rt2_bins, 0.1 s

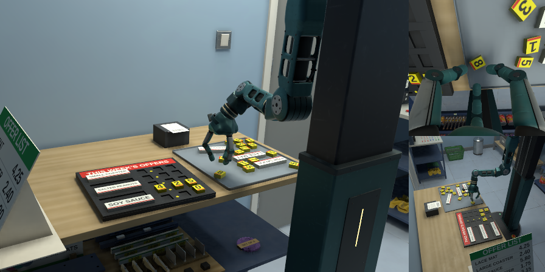R 386 2 858, -1 2 -100, -57 -82 -1, 42, tips 0 -29 153, 25 15 153, -25 15 153. Base. Camera -674 781 1377, 79 -52 -32, -54 -84 5

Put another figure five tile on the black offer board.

0 128 109 125 129 128 107 183 128 128 128 128 128 128 128 128 128 128 128 128
